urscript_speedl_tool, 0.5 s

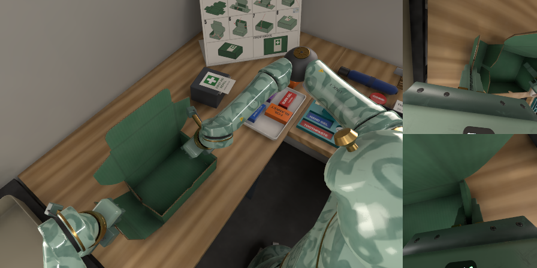R -54 692 433, -40 85 35, 66 0 75, 9. L -232 629 175, 2 93 37, 62 -30 72, 3. Base. Camera 724, -2 82 57, 100 2 0

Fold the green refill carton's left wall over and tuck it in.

speedl(in_tool([0.000, 0.000, 0.000, 0.00, 0.00, 0.00]), a=5) # right
rq_move(255) # right
speedl(in_tool([0.006, 0.116, -0.032, 0.39, 0.28, 0.13]), a=5) # left
rq_move(255) # left
set_base([0.000, 0.000, 0.000])
